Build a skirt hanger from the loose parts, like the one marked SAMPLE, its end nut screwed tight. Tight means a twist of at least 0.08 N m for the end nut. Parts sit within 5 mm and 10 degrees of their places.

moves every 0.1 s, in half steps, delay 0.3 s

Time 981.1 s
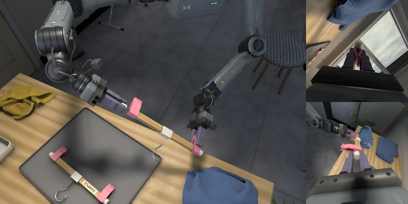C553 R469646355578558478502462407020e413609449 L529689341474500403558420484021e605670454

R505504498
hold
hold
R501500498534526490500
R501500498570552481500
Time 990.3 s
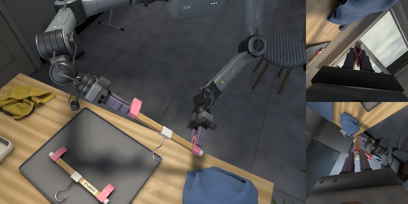C553 R471647355579558478491546588020e414615446 L529689341474500403558420484021e605670454

R500500500581560478500
R500500500582562479500
R499500497581562478500
R499500497581560478500
R501500498581560478500
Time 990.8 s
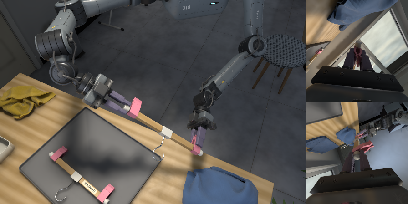C553 R471647355578558478546470583020e415616446 L529689341474500404558420484021e605670454

R500500500581562478500e498504504 L500498500501500503500
R498502499581562478500
R498500499581560478500
R500500500578558479512
R500500500554540487500
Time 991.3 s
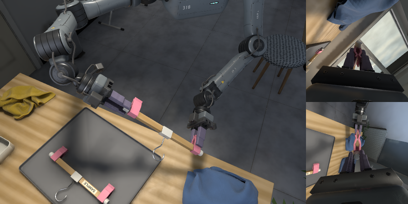C553 R471647355579558478560420504020e415618445 L530689341474500404558420484021e605670454

R500500500528520494500
R500500500513510497500
hold
hold
hold
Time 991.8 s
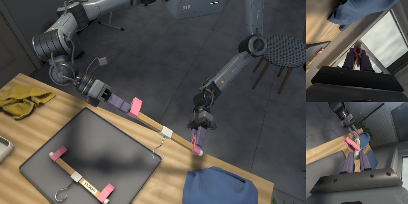C553 R471647355579558478539426445021e416620444 L529689341474500404558420484021e605670454

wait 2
R499500497466474510500
R499500497429448521500
R500500500417438523500
R499500502419438524500e497488505
R500500500419440524500
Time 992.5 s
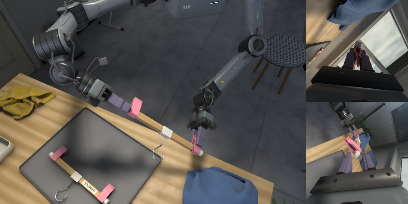C553 R471648355578558478545423455032e416619444 L529689341474500403558420484021e605670454

R500498500417440523500
R500500500417438523500
R500500500419438524500
R501500498419438524500
R501500498417438523500
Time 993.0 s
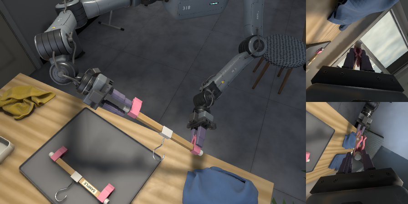C553 R471647355578558477561437549032e415617446 L529689341474500403558420484021e605670454

R500500500417440523500
R500498500417440523500
R500500500419438524500e498486504
R498500499419440524500 Le500494496
R498498499417440523500 L501498498
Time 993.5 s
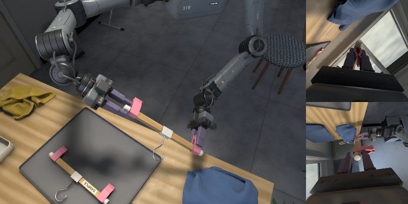C553 R472647355578558477521510597032e415616446 L530689341474500403558420484021e605670454

R500500500417438523500
R500502500419438524500
R500498500419440524500
R500500500417440523500
R500500500417438523500
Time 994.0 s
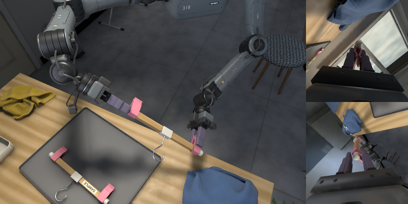C553 R471648355578558478462573556032e414613447 L529689341474500403558420484021e605669454

R500500500419438524500
R501500498419438524500
R501500498418438521500
R500500500418440521500
R498498499417440523500
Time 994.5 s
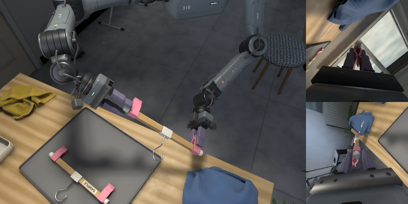C553 R471648355578558478438569464032e414611448 L529689341474500403558420484021e605669454

R500500500417438523468
R500500500419438524500
R500500500424444522500
R500498500451464513500
hold
